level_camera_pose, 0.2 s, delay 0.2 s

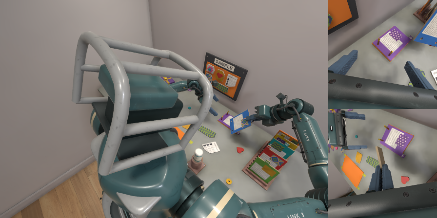R 377 601 477, -39 80 45, 88 46 -6, 4. L 273 690 646, 68 71 -18, -25 0 -97, 110. Base. Camera 774, -3 73 68, 100 4 0
R594650369461580545588546494004 L568672412568571482475500403110 B500500500

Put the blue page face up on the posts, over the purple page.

R595653376463574556577558474000
